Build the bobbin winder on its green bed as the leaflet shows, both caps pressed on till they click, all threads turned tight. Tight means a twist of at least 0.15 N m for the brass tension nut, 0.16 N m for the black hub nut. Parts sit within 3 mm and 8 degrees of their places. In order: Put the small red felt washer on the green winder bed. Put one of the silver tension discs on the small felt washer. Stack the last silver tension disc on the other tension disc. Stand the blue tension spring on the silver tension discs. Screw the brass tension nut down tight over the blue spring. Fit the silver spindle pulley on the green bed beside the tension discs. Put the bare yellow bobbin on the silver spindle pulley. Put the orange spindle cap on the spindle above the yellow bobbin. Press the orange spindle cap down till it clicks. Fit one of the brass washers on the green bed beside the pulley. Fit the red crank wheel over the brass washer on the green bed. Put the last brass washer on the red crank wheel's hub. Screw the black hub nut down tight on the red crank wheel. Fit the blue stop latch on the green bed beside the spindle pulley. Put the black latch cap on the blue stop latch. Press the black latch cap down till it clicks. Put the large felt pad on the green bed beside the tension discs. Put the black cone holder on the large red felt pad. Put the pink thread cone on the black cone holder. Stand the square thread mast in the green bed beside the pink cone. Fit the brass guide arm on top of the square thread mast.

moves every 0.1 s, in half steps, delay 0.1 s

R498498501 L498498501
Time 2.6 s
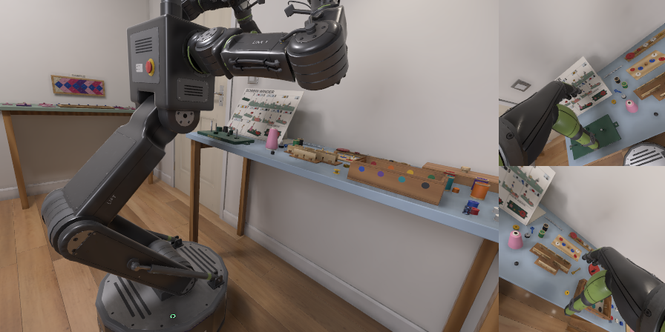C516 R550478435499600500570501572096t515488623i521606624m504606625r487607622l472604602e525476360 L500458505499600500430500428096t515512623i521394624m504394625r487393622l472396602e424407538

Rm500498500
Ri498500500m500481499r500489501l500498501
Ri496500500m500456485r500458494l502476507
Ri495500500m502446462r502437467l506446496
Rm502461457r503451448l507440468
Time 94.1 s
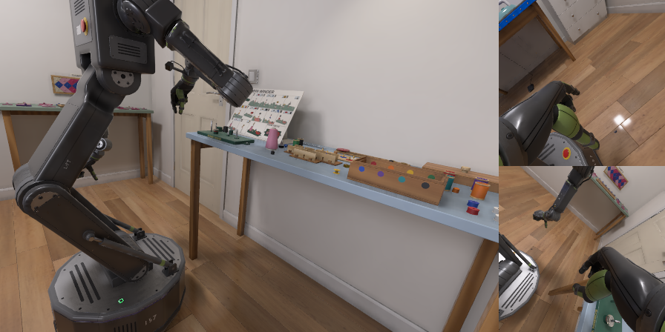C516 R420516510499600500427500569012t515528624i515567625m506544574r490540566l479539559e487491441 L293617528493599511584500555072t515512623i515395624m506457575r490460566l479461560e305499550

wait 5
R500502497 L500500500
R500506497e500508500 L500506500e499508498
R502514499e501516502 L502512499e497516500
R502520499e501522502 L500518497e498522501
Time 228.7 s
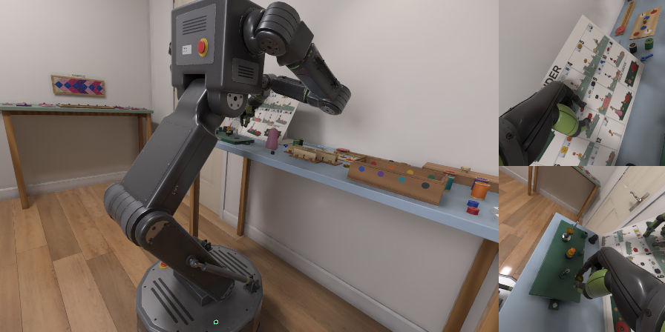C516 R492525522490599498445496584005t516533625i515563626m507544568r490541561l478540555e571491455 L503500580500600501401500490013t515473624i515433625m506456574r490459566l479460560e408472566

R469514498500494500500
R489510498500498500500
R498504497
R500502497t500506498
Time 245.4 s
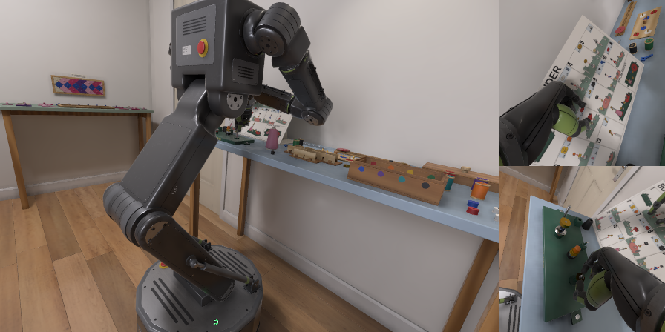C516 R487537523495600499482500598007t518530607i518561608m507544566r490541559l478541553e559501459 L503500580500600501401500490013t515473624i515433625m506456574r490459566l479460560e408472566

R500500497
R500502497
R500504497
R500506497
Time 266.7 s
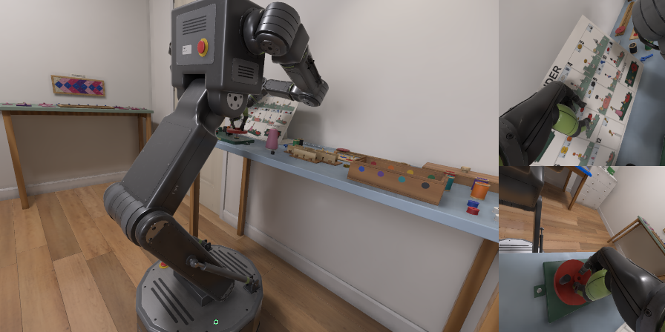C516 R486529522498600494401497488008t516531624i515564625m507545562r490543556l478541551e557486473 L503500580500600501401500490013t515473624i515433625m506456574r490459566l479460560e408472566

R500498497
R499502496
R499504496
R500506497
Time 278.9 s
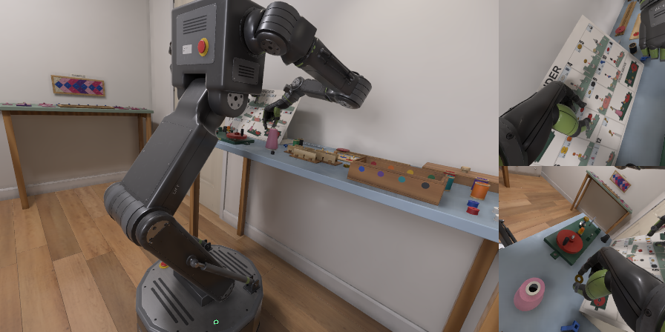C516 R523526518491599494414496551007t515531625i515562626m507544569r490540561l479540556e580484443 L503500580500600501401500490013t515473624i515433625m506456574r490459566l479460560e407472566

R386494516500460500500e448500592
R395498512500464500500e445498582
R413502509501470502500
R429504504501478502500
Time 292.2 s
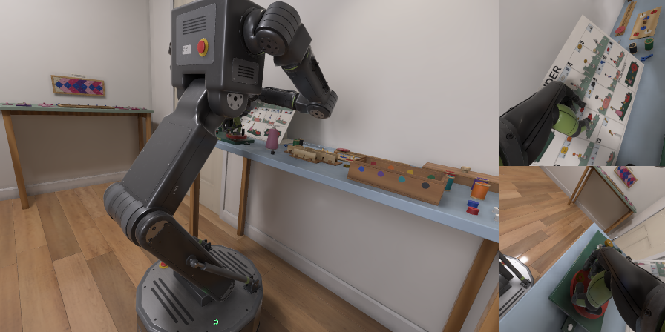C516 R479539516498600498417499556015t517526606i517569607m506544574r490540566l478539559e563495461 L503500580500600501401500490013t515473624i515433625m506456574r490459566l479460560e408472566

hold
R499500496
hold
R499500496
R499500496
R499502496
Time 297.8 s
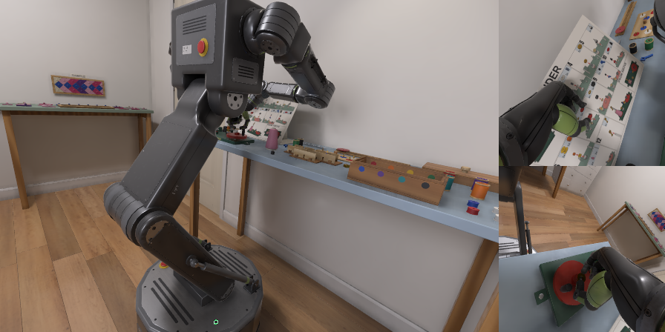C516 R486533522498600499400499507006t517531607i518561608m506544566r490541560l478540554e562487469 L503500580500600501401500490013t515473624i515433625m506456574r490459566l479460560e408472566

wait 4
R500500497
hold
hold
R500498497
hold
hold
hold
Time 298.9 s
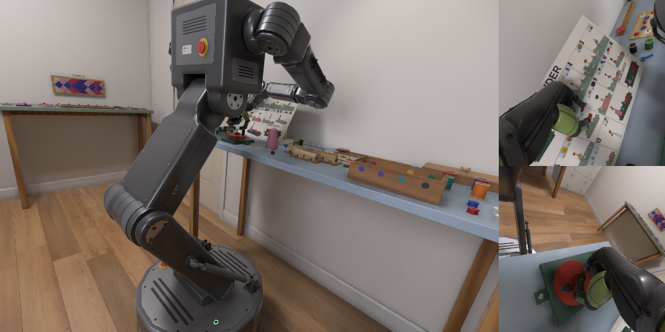C516 R486533522498600499400499507006t518531607i518561608m506544566r490541560l478540554e562487469 L503500580500600501401500490013t515473624i515433625m506456574r490459566l479460560e408472566

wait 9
R500500497
hold
R500502497
Rt500503497i501496499r500501499
R500498497
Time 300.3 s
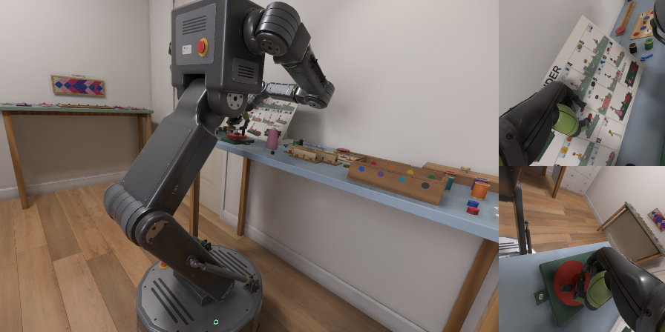C516 R486533522498600499400498507006t517531607i518561608m506544566r490541560l478540554e562487469 L503500580500600501401500490013t515473624i515433625m506456574r490459566l479460560e408472566

hold
hold
hold
hold
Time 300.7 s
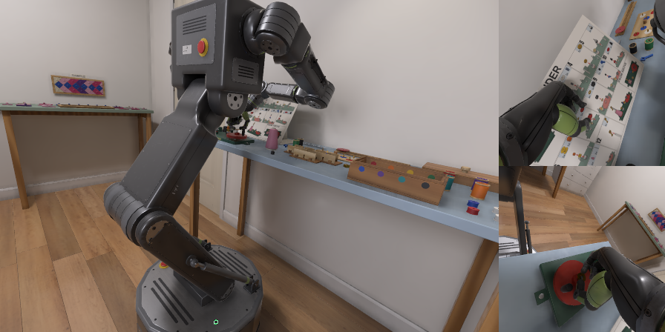C516 R486533522498600498400499507006t518532606i518562609m506544566r490542559l478540554e562487469 L503500580500600501401500490013t515473624i515433625m506456574r490459566l479460560e408472566

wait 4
R500500497
R500502497
R500502497
R500502497
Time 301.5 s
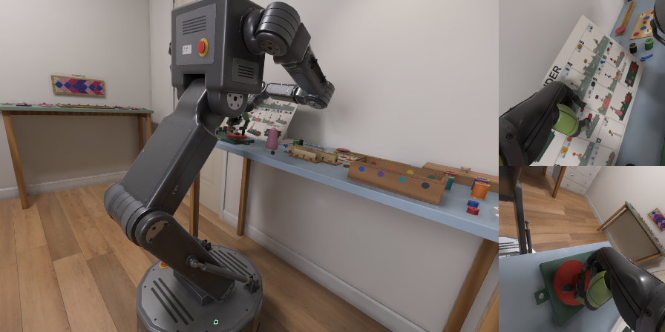C516 R486534522498600499400499507006t518532606i518562609m506544566r490542559l478540554e562487469 L503500580500600501401500490013t515473624i515433625m506456574r490459566l479460560e408472566

R499504496
R499506496
R500506497
R500504497t500501499
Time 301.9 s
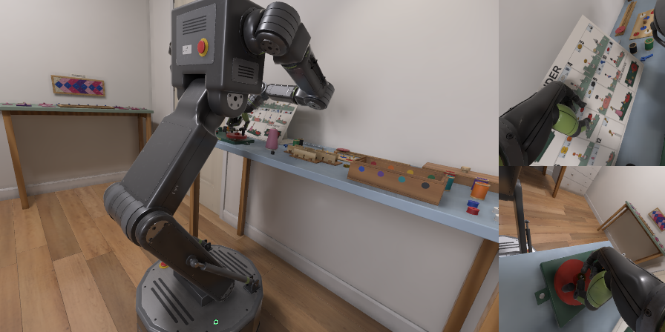C516 R486535522499600499400499507006t517532606i518562609m506544566r490542559l478540554e562488468 L503500580500600501401500490013t515473624i515433625m506456574r490459566l479460560e408472566

R499502496
R499502496
R500502497
R500502497
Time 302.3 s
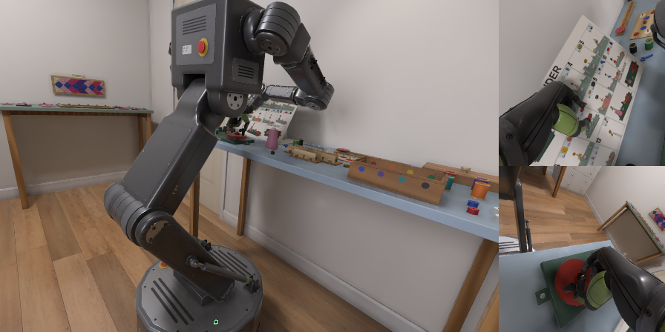C516 R486536522498600499400499507006t517532606i518562609m506544566r490542559l478540554e561488468 L503500580500600501401500490013t515473624i515433625m506456574r490459566l479460560e408472566

hold
hold
hold
hold
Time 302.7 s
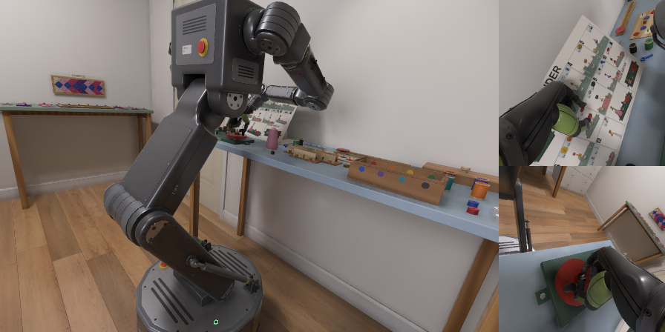C516 R486536522498600499400499507006t517532606i518562609m506544566r490542559l478540554e561488468 L503500580500600501401500490013t515473624i515433625m506456574r490459566l479460560e408472566

hold
R499500498
hold
R500500497
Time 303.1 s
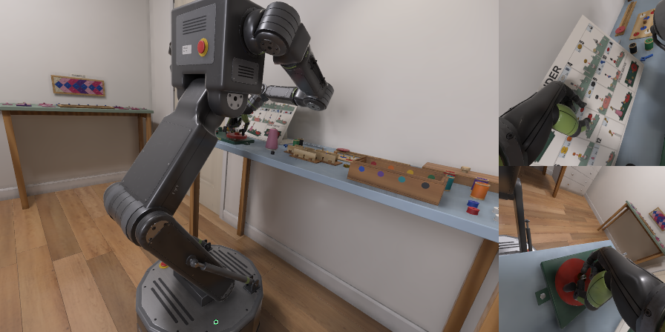C516 R486537522498600498400499507006t517532606i518562609m506544566r490542559l478540554e561488468 L503500580500600501401500490013t515473624i515433625m506456574r490459566l479460560e408472566

hold
hold
R500500497t500501500i500496498
Ri500499500
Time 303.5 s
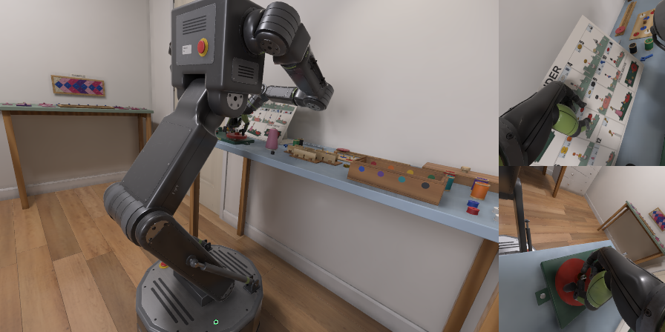C516 R486537522498600499400498507006t517532606i518562609m506544566r490542559l478540554e561489468 L503500580500600501401500490013t515473624i515433625m506456574r490459566l479460560e408472566

Rt500499500i500501500
R500498497t500496499i500504500
Rt500494500i500507500
Ri499508500m500500504r500499503l500499502
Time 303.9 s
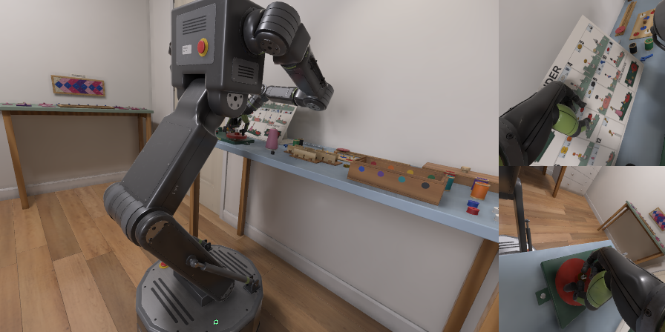C516 R486537522498600498400499507010t517529606i518564608m506544566r490542559l478540554e561489468 L503500580500600501401500490013t515473624i515433625m506456574r490459566l479460560e408472566

Ri499504499m500500506r500499505l500499504
Rm500500506
Rr500499503l501500503
Rm500500502r500500502
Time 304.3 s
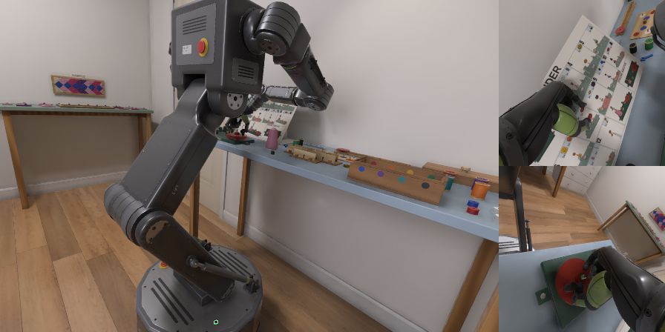C516 R486537522498600498400499507016t517525606i517569608m506543572r490541563l478539557e561489468 L503500580500600501401500490013t515473624i515433625m506456574r490459566l479460560e408472566

R500496497500502500500r500500502
R500496497500508500500l500500501
R500496497500514500500
R499496496500518500500
R500498497500520500500
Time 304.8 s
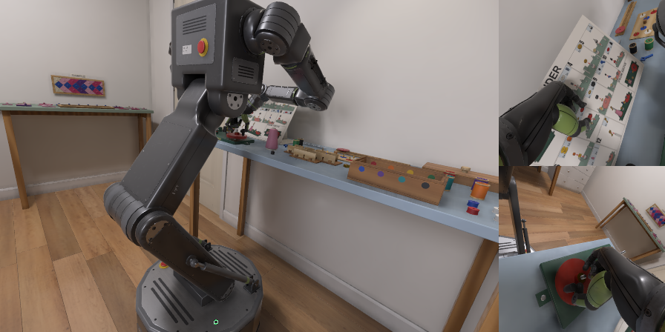C516 R486537522498600498401499513016t517525607i517569607m506543574r490540566l478539559e562489467 L503500580500600501401500490013t515473624i515433625m506456574r490459566l479460560e408472566

R500498497500518500500
R499498498500516500500
R499496498
R500492497
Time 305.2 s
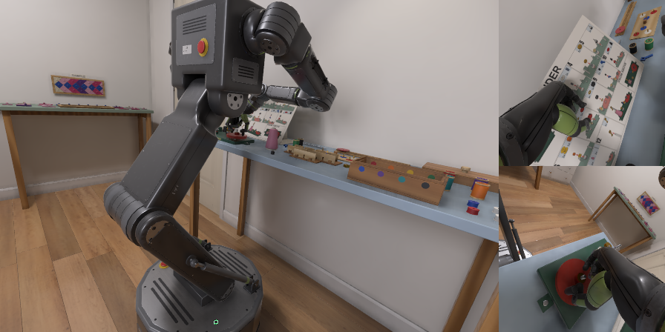C516 R486536522498600498404499526016t517525607i517569607m506543574r490540566l478539560e563489465 L503500580500600501401500490013t515473624i515433625m506456574r490459566l479460560e408472566

R500478497
R500464497
R500454497
R499452498500502500500
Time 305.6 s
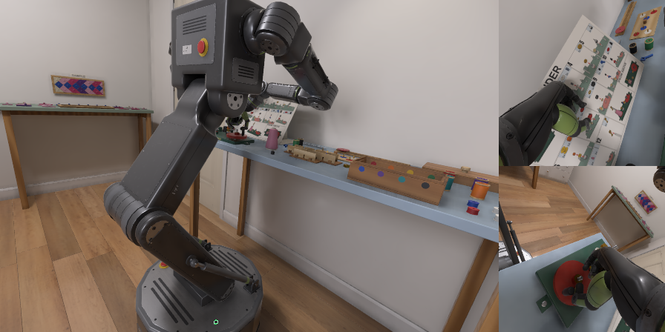C516 R486532522498600498404499527016t517525607i517569607m506543574r490540566l478539560e564487466 L503500580500600501401500490013t515473624i515433625m506456574r490459566l479460560e408472566

R499462498
R500478497
R500490497
hold
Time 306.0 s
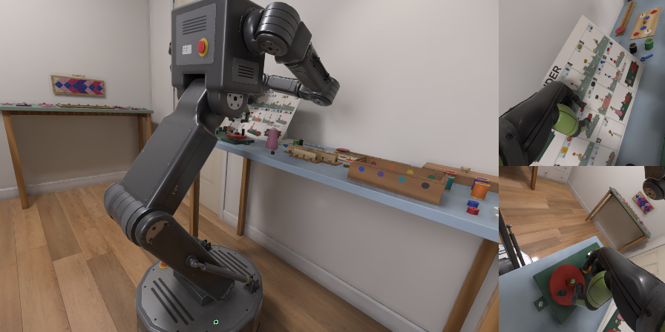C516 R486525522499600498404499528016t517525607i517569607m506543574r490540566l478539560e565484467 L503500580500600501401500490013t515473624i515433625m506456574r490459566l479460560e408472566

hold
Ri500500501
Rt500497504i498504507
Rt500487514i497516515
Rt499474517i498528515
Rt500470511i500526508
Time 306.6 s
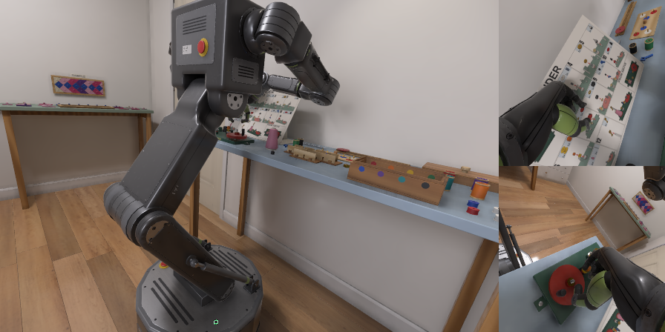C516 R486525522499600498404499528020t517523609i516573613m506543574r490540566l478539560e565484467 L503500580500600501401500490013t515473624i515433625m506456574r490459566l479460560e408472566

Rt500478503
Rt499489499i501507499
Rt498495499
hold
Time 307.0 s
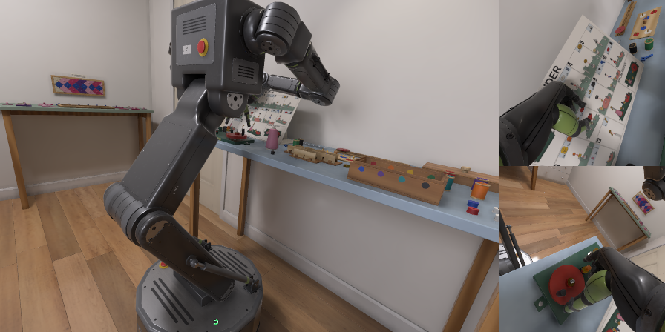C516 R486525522498600498404499528069t516489624i515604624m506543574r490540566l478539560e565484467 L503500580500600501401500490013t515473624i515433625m506456574r490459566l479460560e408472566

R500494497t499510501i500493501 L499494496
R499482498t500514501i500488501 L498480494
R504470495t500514501i500488501e508478504 L492470489
R523464481i500492499 L476480473
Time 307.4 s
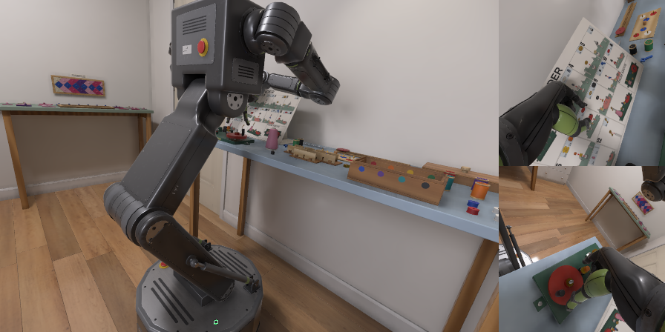C516 R486522522498600498404499528056t515498624i515594626m506543574r490540566l478539560e565483468 L503497579500600501401501490013t515473624i515433625m506456574r490459566l479460560e408471566

R549468465i500491499 L463496460
R572480446t500502498i500490499 L470512465
R589488433t500509499i500488500 L483520480
R599496426500502500500t500511500i500489500 L496516491
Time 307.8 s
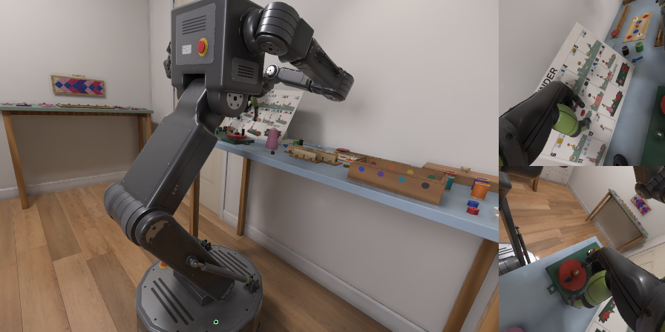C516 R498517514499600499404499528042t515506624i515582625m506543574r490540566l478539560e574479460 L496498573501600501401501490013t515473624i515433625m506456574r490459566l479460560e401469564

R602498423t500512500i500495500 L499506496
R604500422t500501500 L499500498
R604498422t500502500i500495500m500500499r500500499l501500499
R601498422500500500500t500503500i500498500m500500501r500499500l501500500e524478379
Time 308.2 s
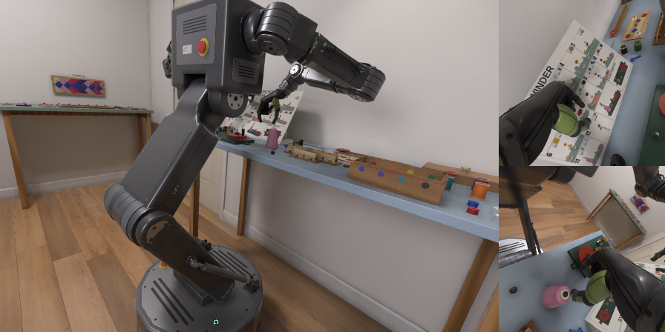C516 R521517498499600499404499529028t515516624i515574625m506543574r490540566l478539560e585478435 L496500573500600500401500490013t515473624i515433625m506456574r490459566l479460560e399469563

R603500420500502500500m500500501r500500501e513472382
R605500424t500501500i500499500r500500501
R605500424t500504499i500495499m500500498r500501498l500500499
R604500422t499500500i500501500m499500500r500500499l499500500
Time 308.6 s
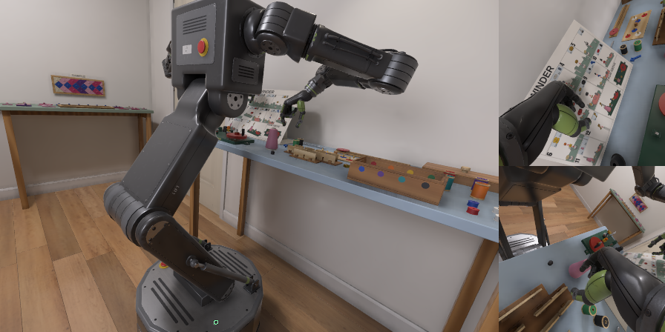C516 R544517482498600500405498530024t515519624i515572625m506543574r490540566l479539559e589473408 L496500572500600500401500490013t515473624i515433625m506456574r490459566l479460560e399469563

R604500422t500505500i500497500m500500499r500500499l500500499
R604500422499502498500t500501501i500503501m500500501r500500501l500500501
R602498423
R601500422t500499500
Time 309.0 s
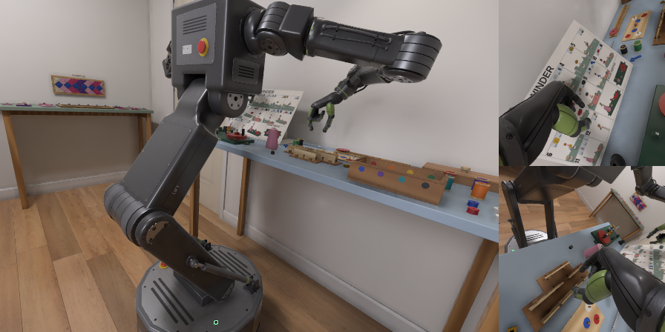C516 R567517465499600501405498531020t515522625i516571625m506543574r490540566l478539559e585467389 L496500572500600500401500490013t515473624i515433625m506456574r490459566l479460560e399469563

R602500423
R602500423
R599500426497502500500e494484485
R591502431
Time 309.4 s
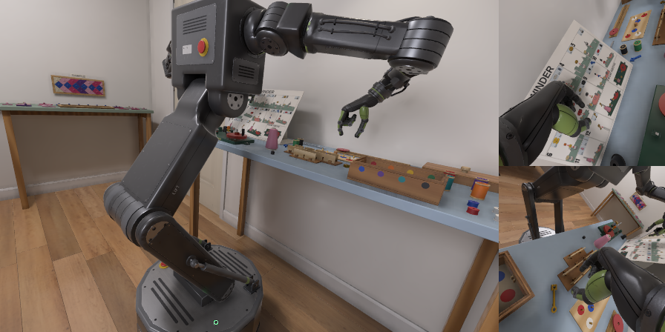C516 R587517451498600501405498531022t515521624i516573626m506543574r490540566l478539560e582463380 L496499572500600501401500490013t515473624i515433625m506456574r490459566l479460560e399469563

R581506439
R568512448499500498500
R553516461
R532522477
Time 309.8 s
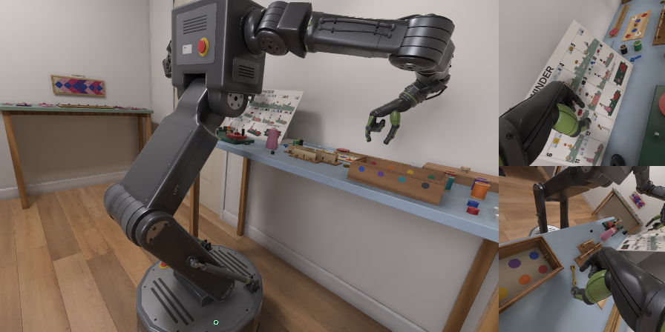C516 R606519438498600501405498532022t515521624i516573626m506543574r490540566l478539560e582462380 L496499572500600501401500490013t515473624i515433625m506456574r490459566l479460560e399469563

R516524488
R506516495
R500506500
hold
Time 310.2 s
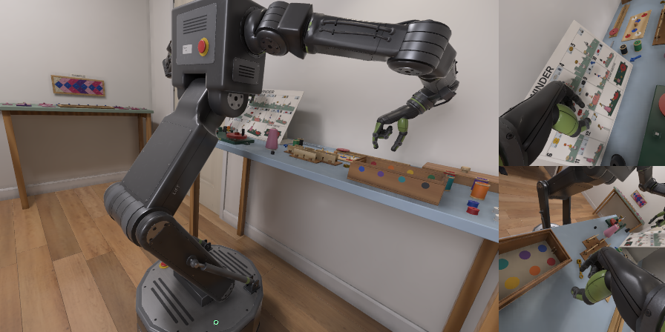C516 R611524434498600501405498532022t515521624i516573626m506543574r490540566l478539560e582464382 L496499572500600501401500490013t515473624i515433625m506456574r490459566l479460560e399469563

hold
hold
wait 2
R496498501
hold
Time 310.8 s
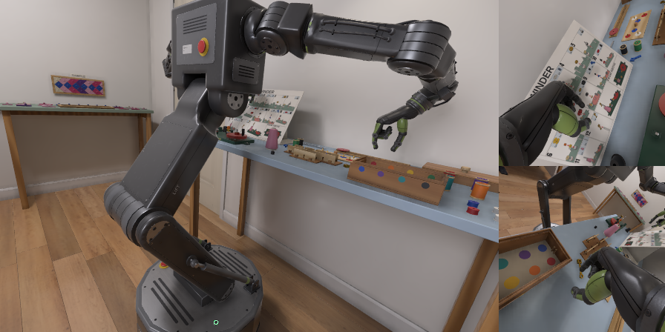C516 R611524435499600501405498532022t515521624i516573626m506543574r490540566l478539560e583464382 L496499572500600501401500490013t515473624i515433625m506456574r490459566l479460560e399469563

hold
hold
B501496500
B503485500
B507471500
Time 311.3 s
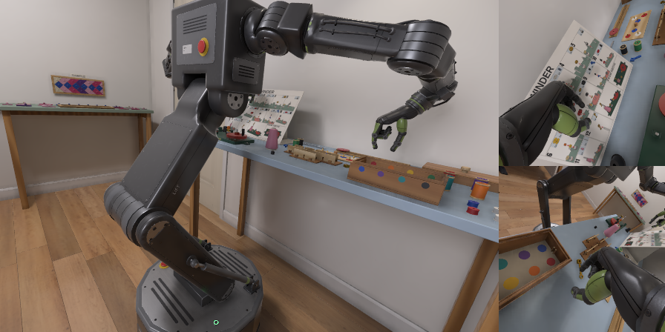C516 R611524435499600501405499532022t515521624i516573626m506543574r490540566l478539560e583464381 L496500572500600500401500490013t515473624i515433625m506456574r490459566l479460560e399469562

B510460500
R510506493 B511452500
B512449500
B512451500
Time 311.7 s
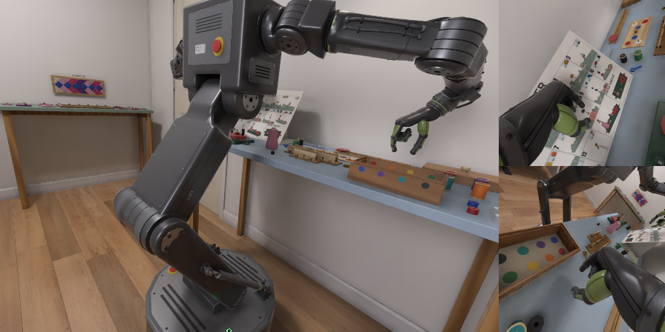C516 R626524426499600501405498532022t515521624i516573626m506543574r490540566l478539560e597464373 L511499564500600500401500490013t515473624i515433625m506456574r490459566l479460560e414469554

B510458500
B507469500
B504482500
hold
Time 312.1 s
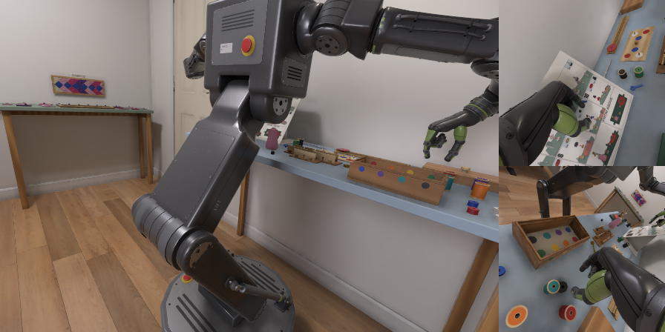C516 R643524416498600501405498532022t515521624i516573626m506543574r490540566l478539560e613464363 L528499553500600501401500490013t515473624i515433625m506456574r490459566l479460560e430468544

hold
hold
hold
hold
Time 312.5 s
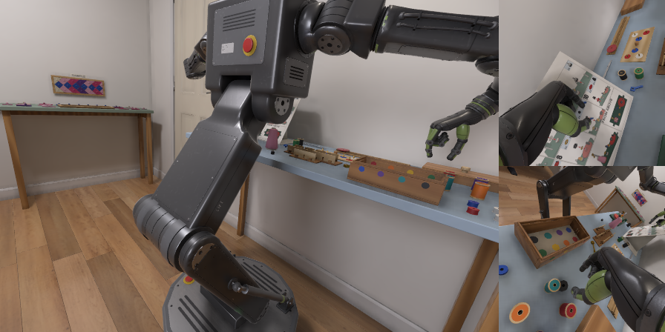C516 R642523416499600501405499532022t515521624i516573626m506543574r490540566l478539560e615464362 L527500554500600500401500490013t515473624i515433625m506456574r490459566l479460560e431468543

hold
R499498498
hold
hold
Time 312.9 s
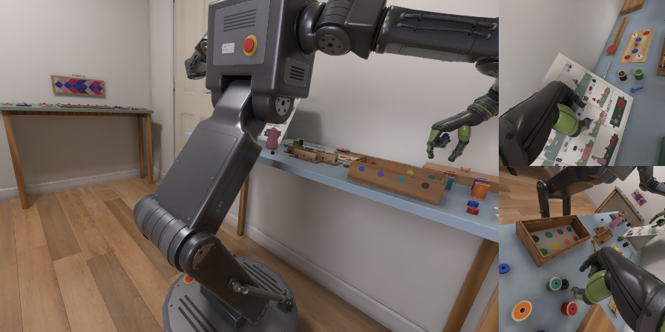C516 R643524415498600501405498532022t515521624i516573626m506543574r490540566l478539560e615464362 L529499553500600501401500490013t515473624i515433625m506456574r490459566l479460560e431469544

R499488498
R500486497
R502512496
R502544496
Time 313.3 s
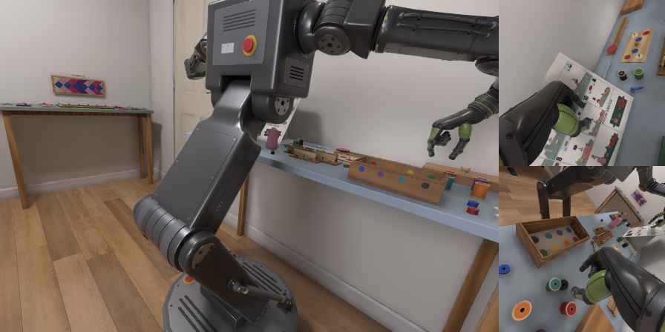C516 R643522415499600501405498532022t515521624i516573626m506543574r490540566l478539560e615464362 L528499553500600501401500490013t515473624i515433625m506456574r490459566l479460560e431469543

R500558497
R499554498
R499542498
R497532500
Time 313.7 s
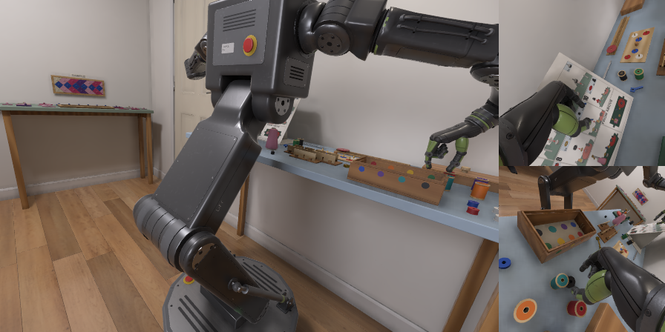C516 R644534415498600501405498532022t515521624i516573626m506543574r490540566l478539560e615467364 L529500553500600501401500490013t515473624i515433625m506456574r490459566l479460560e431469543

R497518500
R497506500
hold
hold
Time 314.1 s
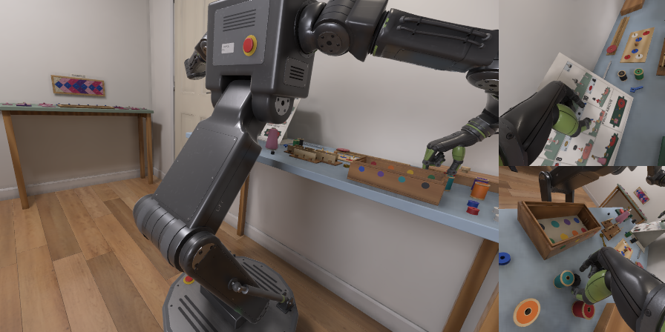C516 R644539415498600501405498532022t515521624i516573626m506543574r490540566l478539560e615469365 L528499553500600501401500490013t515473624i515433625m506456574r490459566l479460560e431469543

hold
R499506498
R497514500
R497516500
R497516500
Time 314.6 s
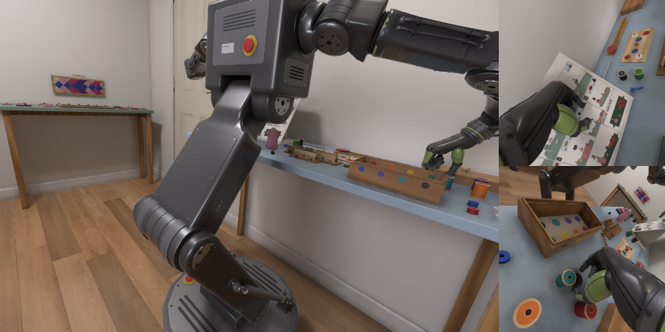C516 R644541415498600501405498532022t515521624i516573626m506543574r490540566l478539560e615470366 L528499553500600501401500490013t515473624i515433625m506456574r490459566l479460560e431469543

R499510498
R500504500
hold
hold
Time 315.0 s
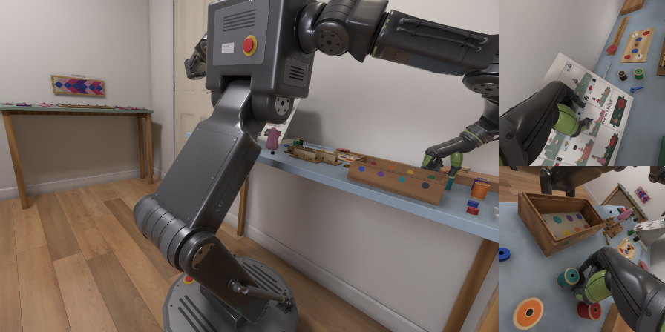C516 R644543415498600501405498532022t515521624i516573626m506543574r490540566l478539560e615471367 L528499553500600501401500490013t515473624i515433625m506456574r490459566l479460560e431469543

R497498500
hold
Rt500506500i500494500
hold
Rt500505500i500494500
Rt500504500i500494500
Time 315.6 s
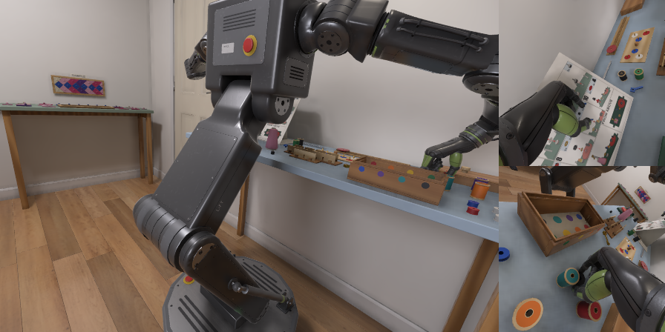C516 R644543415498600501405498532014t515526624i516568626m506543574r490540566l478539560e615471367 L528499553500600501401500490013t515473624i515433625m506456574r490459566l479460560e431469543

Rt500501499i500497499
Rt500506499i500493498m500500499r500500499l501500499
Rt501511497i501489497m500500497r500500497l501500497
Rt501514496i502488496
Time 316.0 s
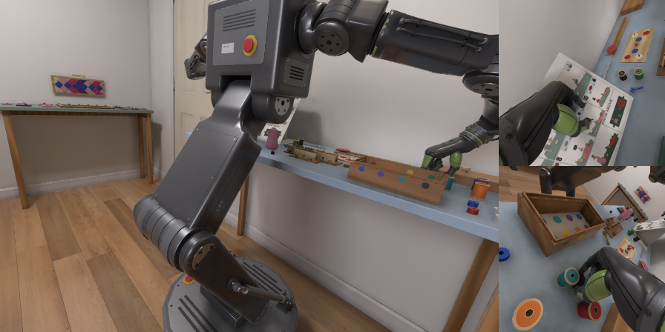C516 R644543415498600501405498532013t515527624i515565625m506543574r490540565l479539559e615471367 L528499553500600501401500490013t515473624i515433625m506456574r490459566l479460560e431469543

Rm500500497r500500497l501500497
Rt501514497i502487497m500500497r500500497
Rt501513497i501487497m500500497r500500497l501500498
Rm500500497r500500497l500500498
